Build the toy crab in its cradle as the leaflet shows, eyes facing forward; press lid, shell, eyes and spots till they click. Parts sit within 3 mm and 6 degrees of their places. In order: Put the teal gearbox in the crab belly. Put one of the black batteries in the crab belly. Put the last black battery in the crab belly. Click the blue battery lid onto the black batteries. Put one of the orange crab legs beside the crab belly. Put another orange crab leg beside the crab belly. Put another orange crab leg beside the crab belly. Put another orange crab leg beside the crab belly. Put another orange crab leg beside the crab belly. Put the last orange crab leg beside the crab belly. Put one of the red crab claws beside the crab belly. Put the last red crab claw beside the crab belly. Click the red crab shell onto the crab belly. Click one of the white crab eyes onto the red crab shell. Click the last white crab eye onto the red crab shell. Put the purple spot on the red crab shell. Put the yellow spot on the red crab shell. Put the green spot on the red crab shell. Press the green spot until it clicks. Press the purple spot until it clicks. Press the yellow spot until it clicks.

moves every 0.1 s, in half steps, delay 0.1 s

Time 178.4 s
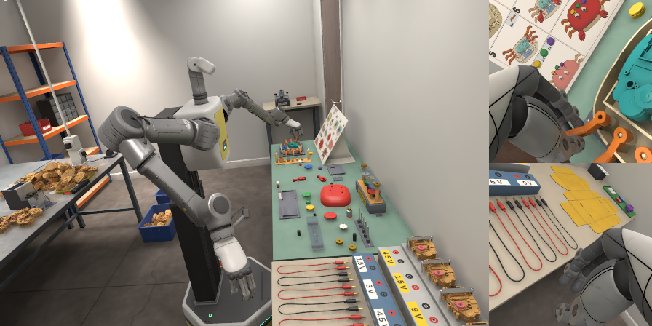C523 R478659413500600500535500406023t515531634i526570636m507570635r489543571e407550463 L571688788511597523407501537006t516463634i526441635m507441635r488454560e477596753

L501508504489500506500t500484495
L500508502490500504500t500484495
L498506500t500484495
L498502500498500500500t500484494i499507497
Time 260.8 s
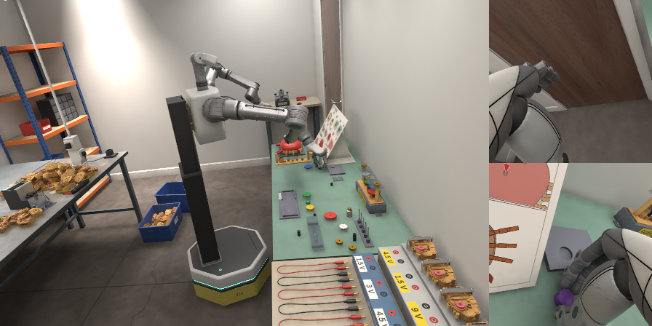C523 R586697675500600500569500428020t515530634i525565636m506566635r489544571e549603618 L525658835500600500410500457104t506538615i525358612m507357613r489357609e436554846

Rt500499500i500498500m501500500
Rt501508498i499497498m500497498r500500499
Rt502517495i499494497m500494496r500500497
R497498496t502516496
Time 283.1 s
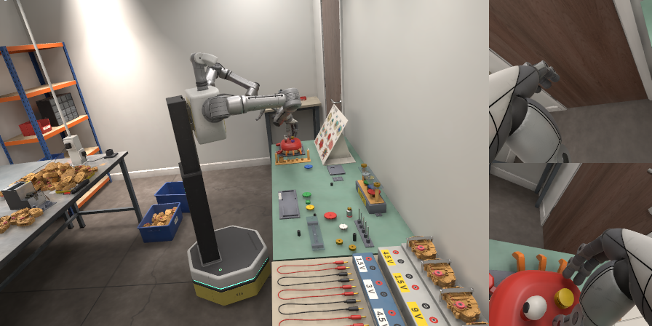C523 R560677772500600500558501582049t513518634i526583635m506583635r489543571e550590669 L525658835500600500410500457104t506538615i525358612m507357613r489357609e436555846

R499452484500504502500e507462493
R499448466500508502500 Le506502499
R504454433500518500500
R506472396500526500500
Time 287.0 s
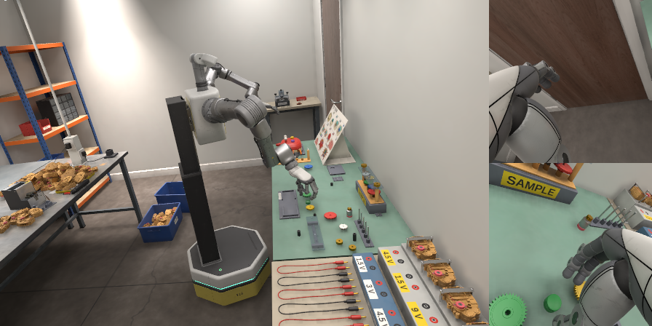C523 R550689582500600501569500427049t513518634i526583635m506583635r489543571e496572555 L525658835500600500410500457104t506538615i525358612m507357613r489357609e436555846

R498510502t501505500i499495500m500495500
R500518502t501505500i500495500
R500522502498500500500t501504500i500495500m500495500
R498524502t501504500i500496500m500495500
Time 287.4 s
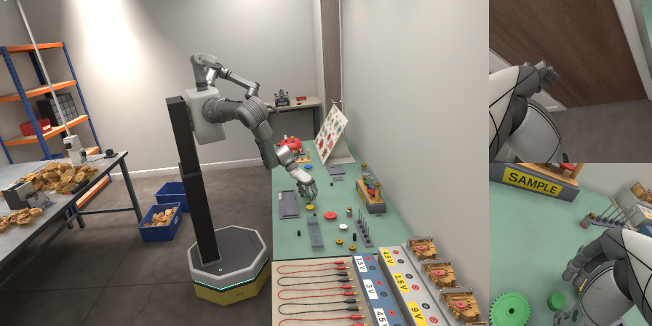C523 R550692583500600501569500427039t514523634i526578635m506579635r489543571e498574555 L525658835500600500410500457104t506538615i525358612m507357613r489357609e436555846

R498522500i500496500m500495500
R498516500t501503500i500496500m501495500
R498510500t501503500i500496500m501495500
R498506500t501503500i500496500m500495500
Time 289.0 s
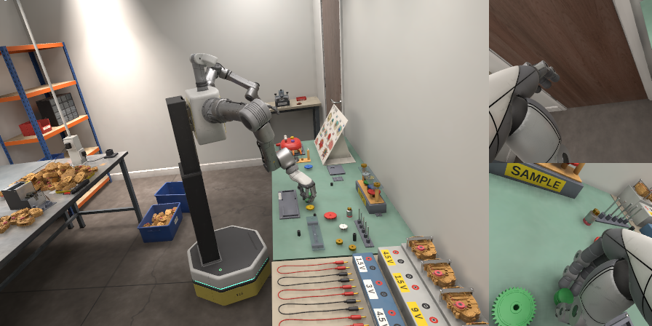C523 R550692584500600500569500428016t516532634i526565635m507565635r489544566e499575556 L525658835500600500410500457104t506538615i525358612m507357613r489357609e436555846

R512402561500492500500t501514497r500501497
R515396595500490500500t501516495i498492497m500491496r500501497e507470509
R521402622500486500500t501518494i498491497r500501497e538484522
R525418636500484500500t502520493i498490497m499489495
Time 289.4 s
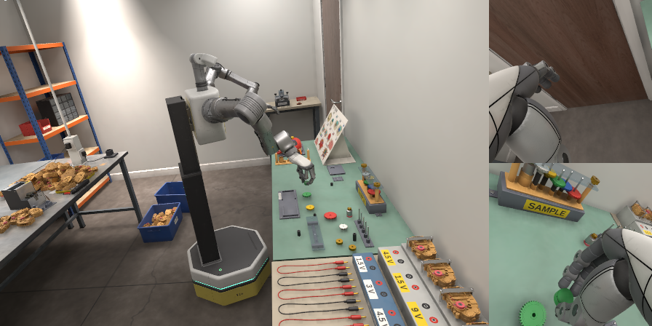C523 R553674598500600500573500432016t516532634i526564635m507565635r489545563e497569556 L525658835500600500410500457104t506538615i525358612m507357613r489357609e436555846

R524448642500484502500t501520494r500501498
R522474642500484502500t501520494
R522490642500482500500t501519494r500502499e614532579
R520496643500482500500t501520494e614528595
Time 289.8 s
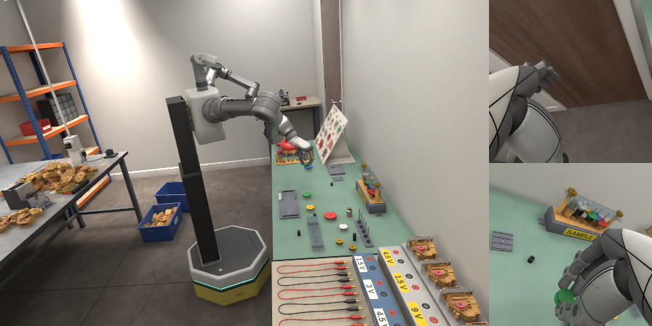C523 R559665630500600500581500442015t516533634i526564635m506564635r489546560e519574569 L525658835500600500410500457104t506538615i525358612m507357613r489357609e436555846

R516498641500484500500t501520494
R514498642500484500500t501520494
R512500642500482500500t501520494e587526614
R512500640502482500500t501519494e574522620
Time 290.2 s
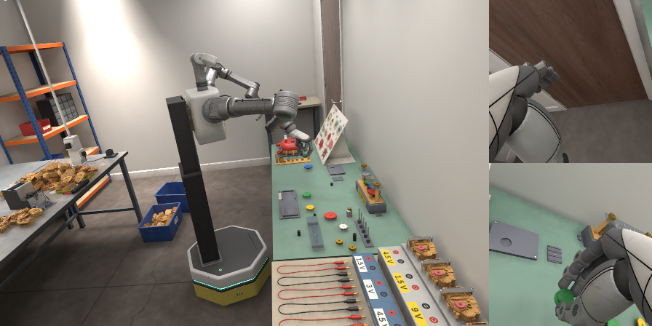C523 R562665659500600499588500452015t516533634i526564635m506564635r489547560e539579591 L525658835500600500410500457104t506538615i525358612m507357613r489357609e436555846

R510498640502484500500t501519494e564516624
R506498639500484500500t501519494e554522623
R502496641500484500500t501520494e546518626
R502498641502484500500t501520494e534516626
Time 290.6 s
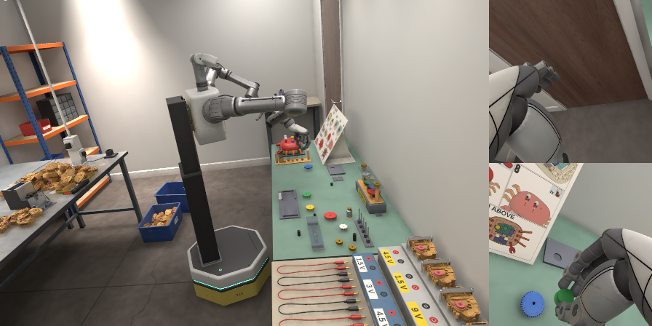C523 R564665685499600499592500461015t516533634i526564635m506564635r489547560e548582610 L525658835500600500410500457104t506538615i525358612m507357613r489357609e435555846

R500498642502484498500t500519494e525512630
R498500640502482498500t500519494e516514627
R496498638502482500500t500519494e507514624
R494498639502484500500t500519494e497514620
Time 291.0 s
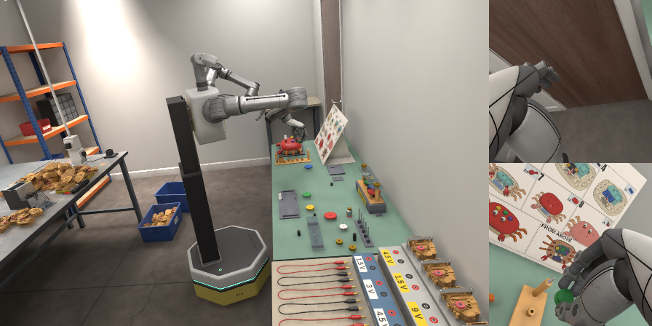C523 R564665718500600498596500474015t516533634i526564635m506564635r489547560e554585643 L525658835500600500410500457104t506538615i525358612m507357613r489357609e435555846

R494496639502484500500t500519494e489512621 Le508498501
R494498639502482500500t500519494e482510618
R493506635502484498500t500519494e475520611
R494506627502484498500t500519494e468518608
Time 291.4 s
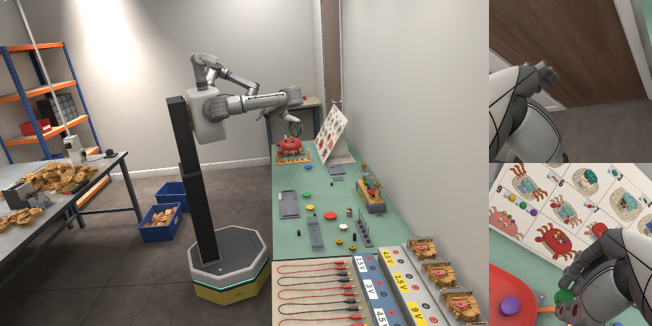C523 R563666744499600498599500484015t516533634i526564635m506564635r489547560e552587662 L525658835500600500410500457104t506538615i525358612m507357613r489357609e436555846

R493526594502488498500t500519494e470528582
R496540561504492499500t500519494e476534554
R498544527504496499500t500519494
R503528506t500519494
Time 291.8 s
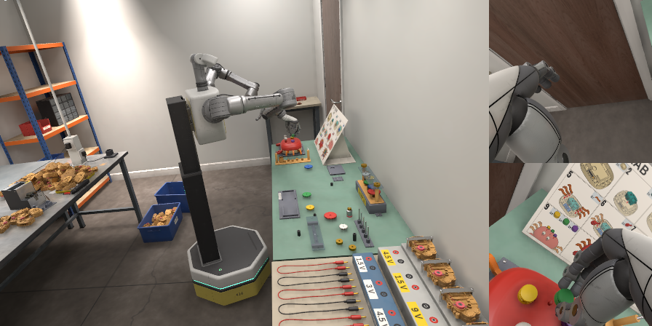C523 R561672763499600498600500491015t516533634i526564635m506564635r489547560e546592680 L525658836500600500410500457104t506538615i525358612m507357613r489357609e435555846

R503514495t499516495i498492497m500491495
Rt499513496i499494498m500492496
Rt499513496
Rt499514496m500493497
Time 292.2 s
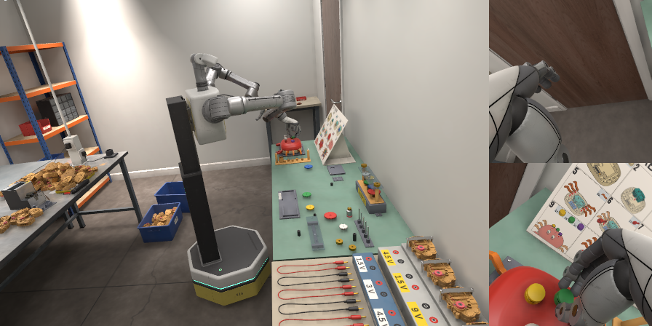C523 R562674763500600499600500491016t515532634i526564635m506564635r489547560e545595681 L525658835500600500410500457104t506538615i525358612m507357613r489357609e435555846

Rt499514496
Rt499514496
R499498494t499514496
R499498494t498514496
R499498494t498514496
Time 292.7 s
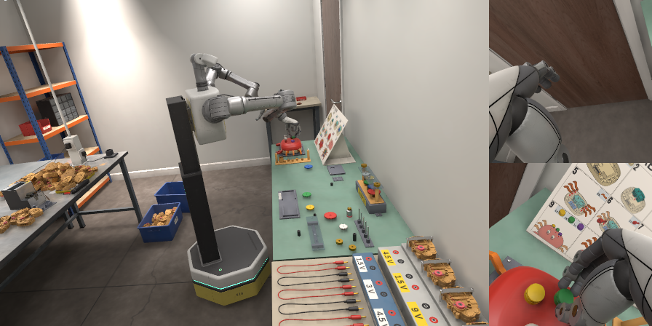C523 R562675763500600499600500491016t515532634i526564635m507564635r489547560e546595680 L525658835500600500410500457104t506538615i525358612m507357613r489357609e435555846

Rt498514496
Rt498514496
Rt498514496
R498498498t498514496
R496500499500500498500t498514496
R496504499t498514496
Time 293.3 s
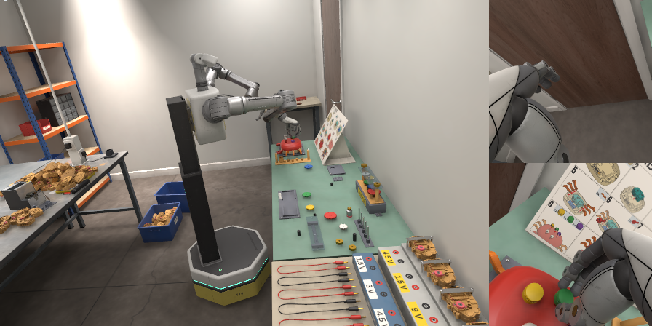C523 R562675762500600499600500491016t515532634i526564635m507564635r489547560e546595680 L525658835500600500410500457104t506538615i525358612m507357613r489357609e435555846

R496506499t498514496
R498506498t498514496
R499506496t498514496
R499506496t498514496
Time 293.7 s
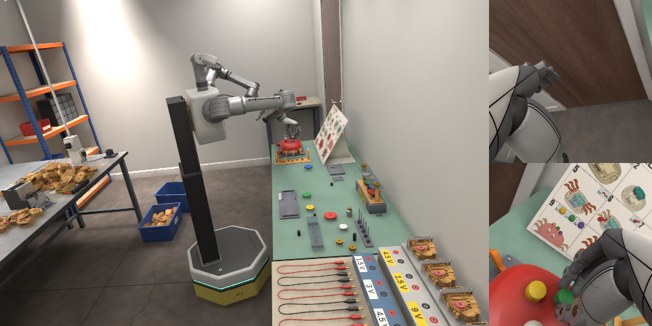C523 R562676763501600499600499491016t515532634i526564635m507564635r489547560e545596681 L525658835500600500410500457104t506538615i525358612m507357613r489357609e435555846

R499506496t498514496
R498506498t498514496
R498504498t498514496
R500502498t498514496
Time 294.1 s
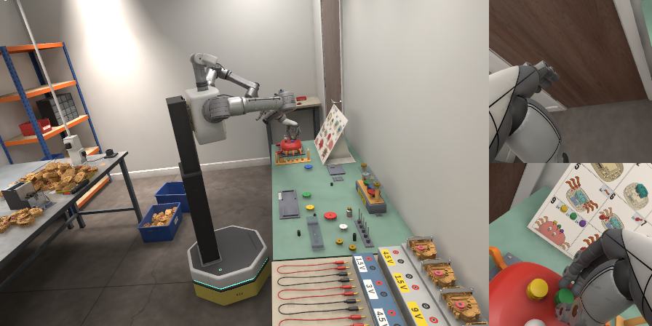C523 R562678763501600499600499491016t515532634i526564635m507564635r489547560e545597681 L525658835500600500410500457104t506538615i525358612m507357613r489357609e435555846

R499502496t498514496
Rt498514496
Rt498516495i498493497m500492496
Rt498518494i498492497m500491496
Rt499510498i499496499m500495498
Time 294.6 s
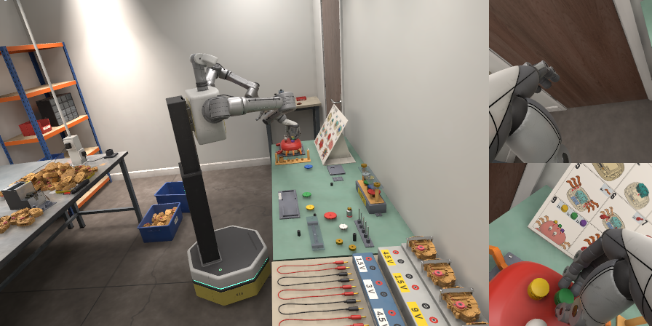C523 R562678763501600499600499491016t515532634i525564635m507564635r489547560e545597681 L525658835500600500410500457104t506538615i525358612m507357613r489357609e435555846

Rt500501500i501500500m500499500
Rt500499500m499501500
Ri500501500
Rt500499500m500501500
Ri499502500m500501500
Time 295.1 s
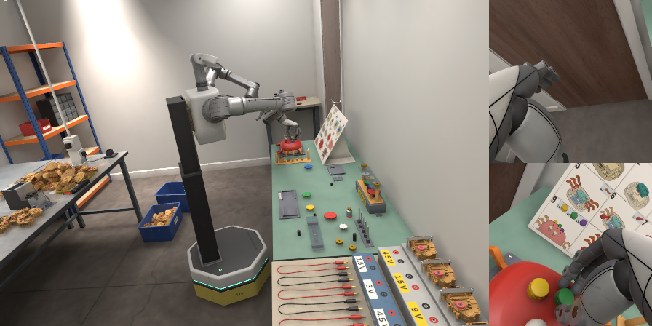C523 R562678763501600499600499491019t515530634i526565635m506565635r489547560e545597681 L525658835500600500410500457104t506538615i525358612m507357613r489357609e435555846

Rt499496500i500505500m500505500
Rt499493500i500510500m500510500r500498505
Rt499495500r500497507
Rt500499500r500497507
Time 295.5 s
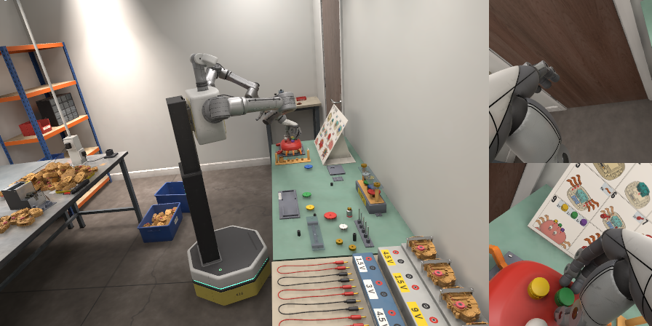C523 R562678762501600499600499491032t514525634i526573635m507573635r489546563e545597681 L525658835500600500410500457104t506538615i525358612m507357613r489357609e435555846

Rt500502500r500499506
hold
hold
Rr500500501
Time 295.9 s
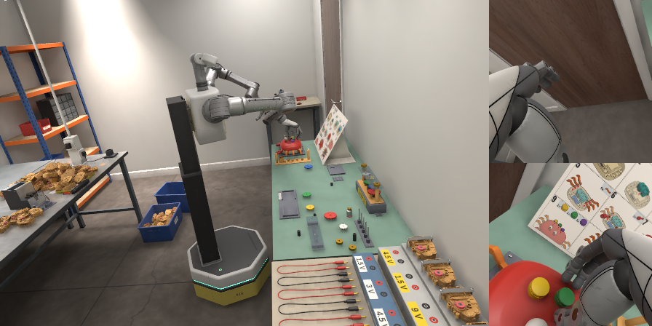C523 R562678762501600499600499491034t514525634i526576635m507576635r489544570e545597681 L525658835500600500410500457104t506538615i525358612m507357613r489357609e435555846

R500496498
R500494498
R498488498
R497478496
R497466496502500498500
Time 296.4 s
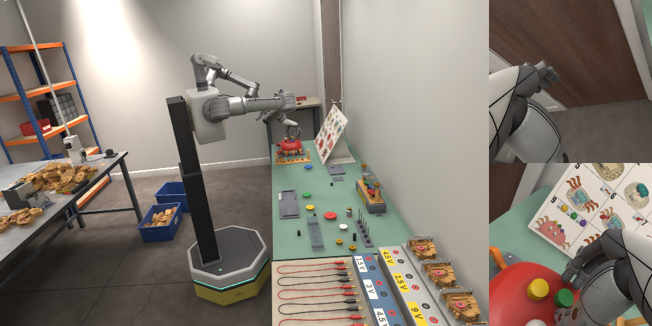C523 R562678763501600499600499491034t514526634i526576635m507576635r489544571e545597681 L525658835500600500410500457104t506538615i525358612m507357613r489357609e435555846

R495460497501500494500e502474500
R493462497502500486500e499476508
R489468496504500473500e496484513
R489476494506500471500e496494511
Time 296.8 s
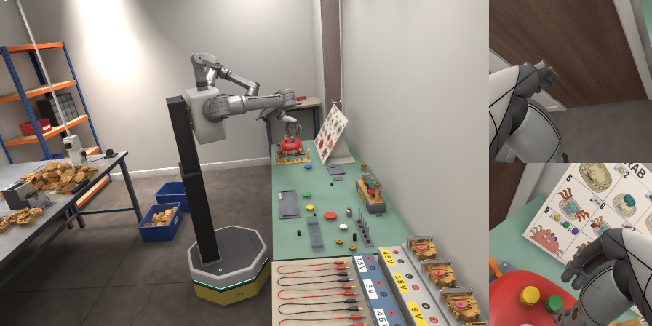C523 R561670762508600500599492491034t514526634i526576635m507576635r489544571e546592681 L525658835500600500410500457104t506538615i525358612m507357613r489357609e435555846

R489486494506500477500
R493496495504500485500
hold
hold
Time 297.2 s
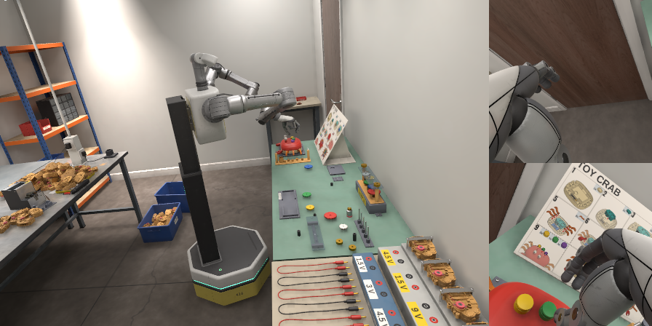C523 R560667762523597503597477491034t514526634i526576635m507576635r489544571e545592682 L525658835500600500410500457104t506538615i525358612m507357613r489357609e436555846

hold
hold
Rt500502500i500503501
Rt502514500i501521500m500511503r500499505
Rt508542493i502546493m500536504r499506533
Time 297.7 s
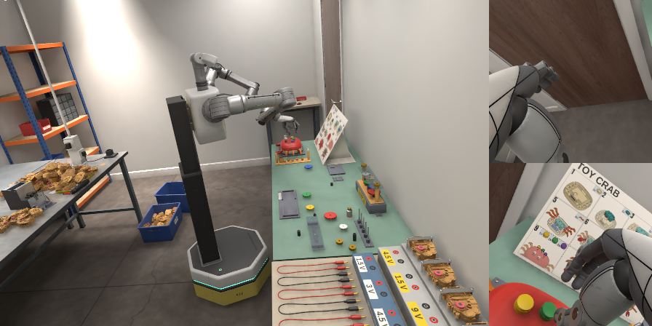C523 R560667762523597503597477491035t515529634i526582636m507578636r489543572e545592682 L525658835500600500410500457104t506538615i525358612m507357613r489357609e436555846

Rt513565476i503565476m499570490r495547557
Rt513560470i502556469m498567480r493596539
Rt509539474i501530478m498543478r494601502
Ri500511489m499517487r497562480
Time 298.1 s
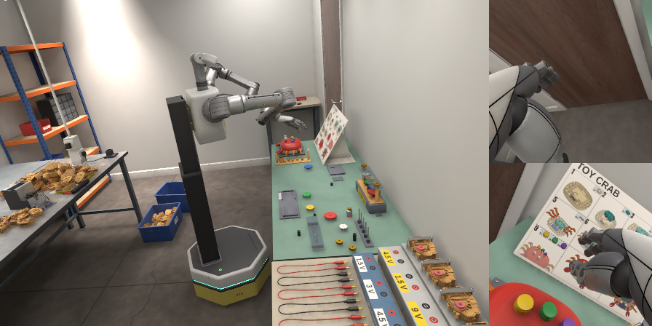C523 R561667762523597503597477490039t529597608i529651608m505654621r482631625e545592682 L525658835500600500410500457104t506538615i525358612m507357613r489357609e436555846

Rt501503497i499500501m500509491
Rt499493502i494481517m499486510r499501499
Rt496478500i489447531m499435519r501457519
Rt494459489i491416526m501396490r505408503
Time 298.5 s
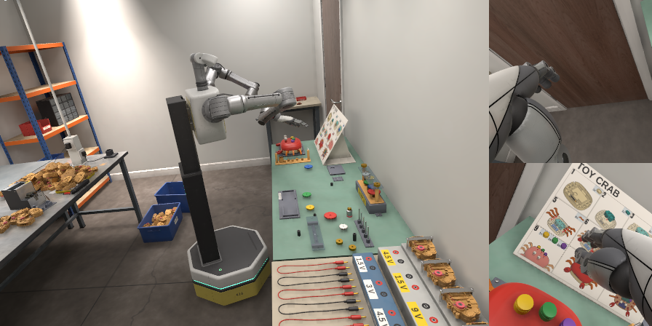C523 R561667762523597503597477490022t529596605i522632625m504636631r481640619e545592682 L525658835500600500410500457104t506538615i525358612m507357613r489357609e436555846

Rt494454483i496423511m503411452r508403464
Rt496465485i500449497m499455449r506442445
Rt499487490i500480496m500488474r503483460
Rt500496496m501499493
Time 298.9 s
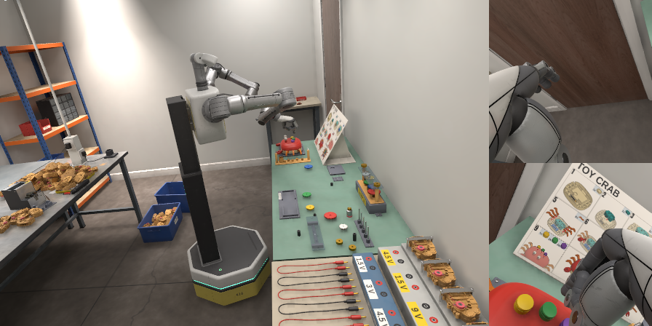C523 R560667762523597503597477490000t523551588i519555635m506548585r489544581e545592682 L525658835500600500410500457104t506538615i525358612m507357613r489357609e436555846

Rt500498499i500499500m500500496r500499494
R500504498i500499500r500500497
R500518498
R499530496
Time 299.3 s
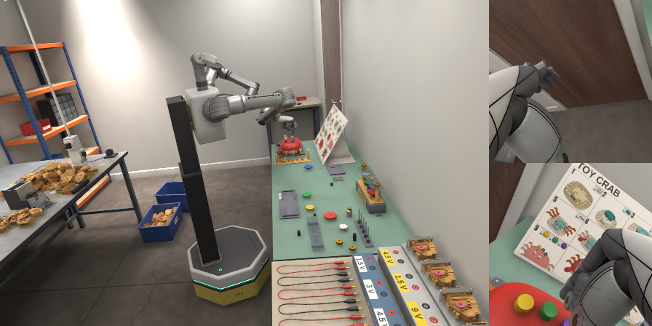C523 R561669762523597503597477491000t523548587i519552635m506547580r489543571e545593682 L525658835500600500410500457104t506538615i525358612m507357613r489357609e436555846

R499534496
R498530498
R498528498e493516509
R498524498
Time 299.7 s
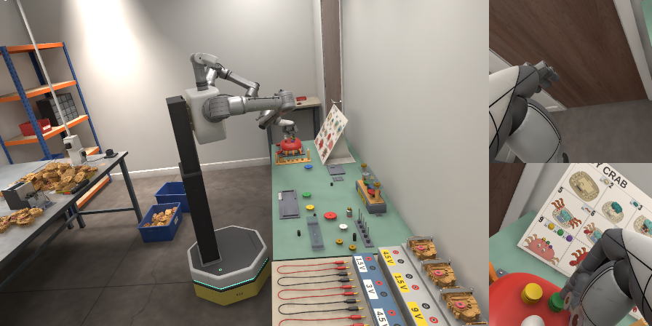C523 R561676762523597503597477490000t523548587i519552635m506547580r489543571e544597683 L525658835500600500410500457104t506538615i525358612m507357613r489357609e436555846

R497518496
R497524496
R500526498
R500528498
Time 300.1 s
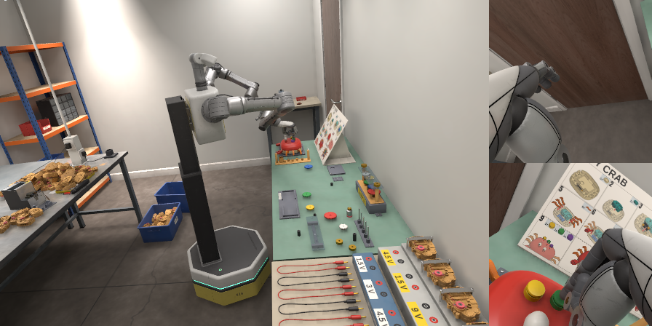C523 R561676762525597504597476490000t523548587i519552635m506547580r489543571e544598683 L525657835500600500410500457104t506538615i525358612m507357613r489357609e436555846

hold
Ri499500500
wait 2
R499520496
R499508496
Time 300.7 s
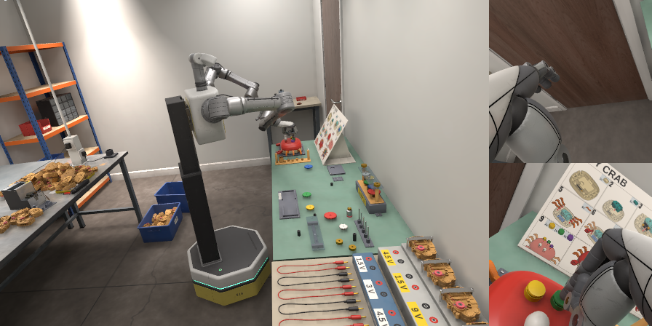C523 R561676762525597504596476490000t523548587i519551634m506547580r489543571e544598683 L525658835500600500410500457104t506538615i525358612m507357613r489357609e436555846

R499492492
R496478485
R489474467e513480478
R480484451e514482473
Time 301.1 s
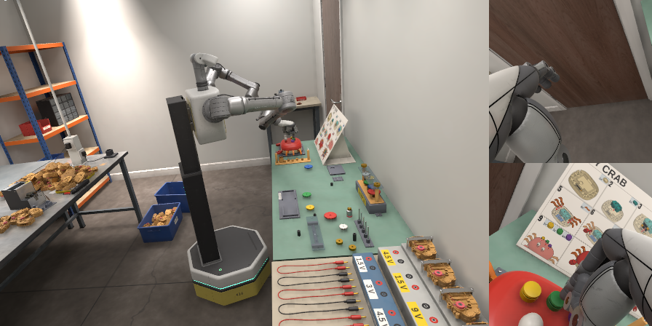C523 R560674759523597503597477491000t523548587i519552634m506547580r489543571e545596680 L526658836500600500410500457104t506538615i525358612m507357613r489357609e436555846

R483500454
R491512471
R498520488
R497524496
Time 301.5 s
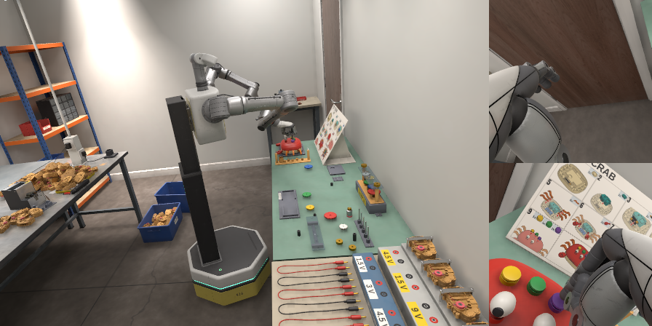C523 R558675753523597504597477490000t523548587i519552634m506547580r489543571e547595677 L525658835500600500410500457104t506538615i525358612m507357613r489357609e435555846

R498520498
R497522496
R498526498
R500528498
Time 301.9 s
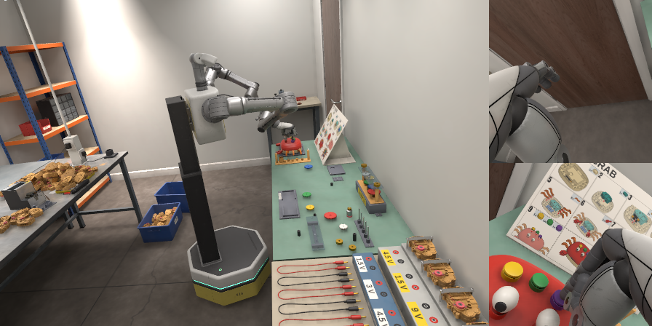C523 R558676753524597504597476490000t523548587i518552635m506547580r489543571e547598677 L525657835500600500410500457104t506538615i525358612m507357613r489357609e436555846

hold
Ri500499500
R500528498
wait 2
R498520498
R498510498i500501500
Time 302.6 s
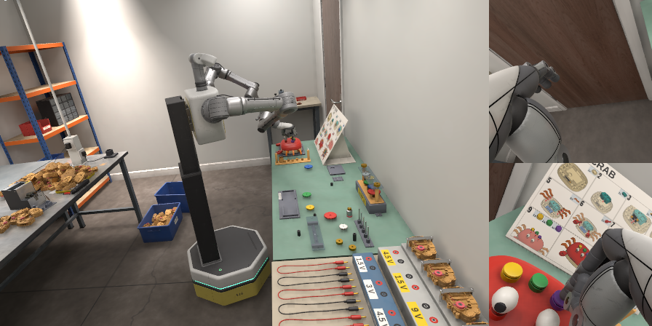C523 R558676753525597504596476490000t523548587i519551634m506547580r489543571e547598677 L525658835500600500410500457104t506538615i525358612m507357613r489357609e436555846

R500492502
R500478510i500499500e499482508
R501476532i500498500e491482530
R501482555i500499500e481492546
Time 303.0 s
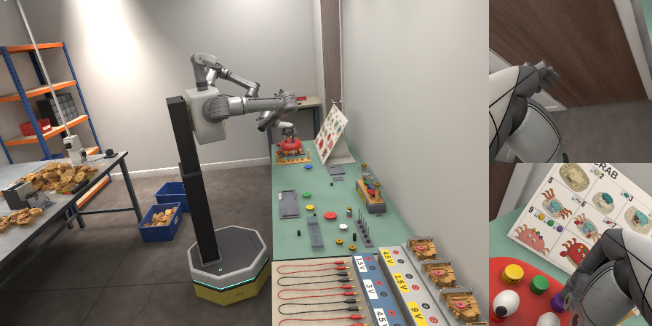C523 R558674755523597503597477490000t523548587i519552635m506547580r489543571e546595679 L526658836500600500410500457104t506538615i525358612m507357613r489357609e435555846

R503492570e471504561
R505498572i500501500
R504506550
R502510524
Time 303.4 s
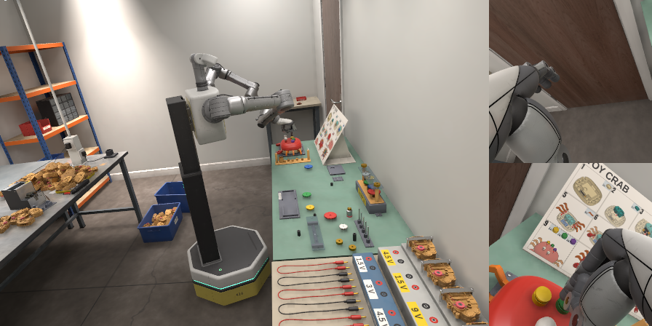C523 R559673769523597503597478490000t523548587i519550634m506547580r489543571e541597690 L525658836500600500410500457104t506538615i525358612m507357613r489357609e435555846

R499518506
R498520500
R498520498
R497522496i500502501
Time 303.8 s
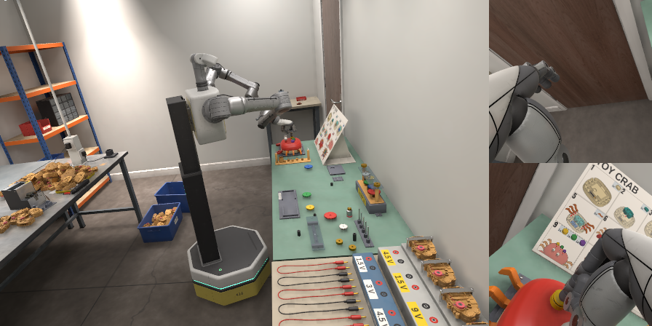C523 R559676771523597503597477490000t522547587i519549633m506547580r489543571e540599691 L525658835500600500410500457104t506538615i525358612m507357613r489357609e435555846

R499524496i500501500
R499526496i500501501
R502528498i499503501
Ri500501500
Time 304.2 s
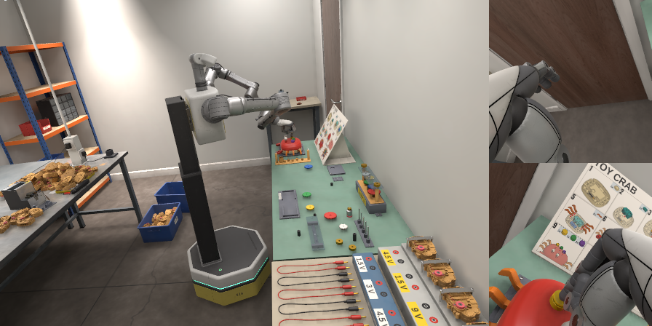C523 R559676771524597504597476490000t523548587i519550634m506547580r489543571e539600691 L525657835500600500410500457104t506538615i525358612m507357613r489357609e436555846

hold
Ri499504501
Ri499506502
Ri499504502
